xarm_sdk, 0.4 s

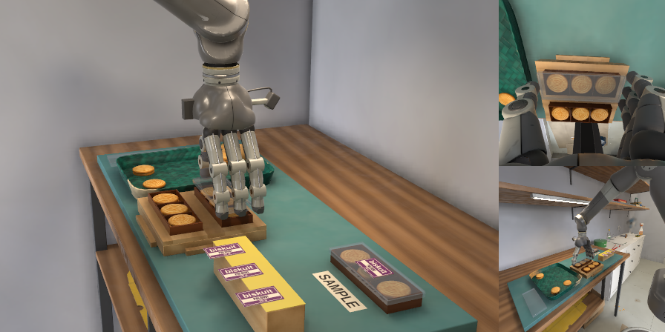R 593 45 86, 0 0 -100, -5 -100 0, 152, tips 0 -91 176, 30 87 178, 0 87 178, -30 87 178. Base. Camera 225 -897 467, 38 86 -33, 91 -40 0
arm.set_servo_cartesian([592.9, 45.2, 85.8, -179.8, 0.0, -2.8])
arm.set_gripper_position(850)
arm.move_thumb(0.0, -90.6, 176.0)
arm.move_index(30.3, 86.9, 177.7)
arm.move_middle(0.0, 87.2, 177.7)
arm.move_ring(-30.3, 87.4, 178.1)
base.move(0.0, 0.0, 0.0)

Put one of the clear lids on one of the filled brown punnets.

arm.set_servo_cartesian([592.6, 45.3, 84.3, -179.6, 0.0, -2.9])
arm.set_gripper_position(781)
arm.move_thumb(0.0, -83.3, 178.6)
arm.move_index(30.3, 81.9, 179.4)
arm.move_middle(0.0, 83.5, 178.9)
arm.move_ring(-30.3, 84.8, 179.0)
